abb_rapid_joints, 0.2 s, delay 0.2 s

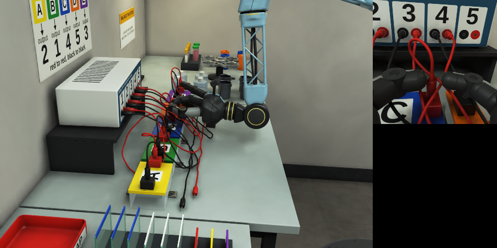R joints -3 69 12 120 -8 -100 78, 770 183 113, 97 25 4, 25 -97 0, 17, tips 0 -22 157, 30 125 157, 0 18 160, -30 122 160. Torso joints 580. Base. Camera 214 1235 550, 39 -83 -39, -90 -44 2
MoveAbsJ [-2.9,69.3,11.5,120.0,-7.6,-99.7,78.1], vmax, fine, tool0;
g_MoveTo 17.0;
Set_thumb [0.0,-22.0,157.4];
Set_index [30.3,125.1,156.7];
Set_middle [0.0,18.3,159.9];
Set_ring [-30.3,121.8,159.6];
Set_torso [579.5];
Set_base [0.0,0.0,0.0];

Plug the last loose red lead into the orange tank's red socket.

MoveAbsJ [-3.2,67.0,11.2,125.2,-6.6,-100.9,76.6], vmax, fine, tool0;
g_MoveTo 15.0;
Set_thumb [0.0,-20.3,157.7];
Set_index [30.3,125.0,156.7];
Set_middle [0.0,18.0,159.7];
Set_ring [-30.3,125.6,156.7];
Set_torso [577.5];
Set_base [0.1,0.0,0.0];
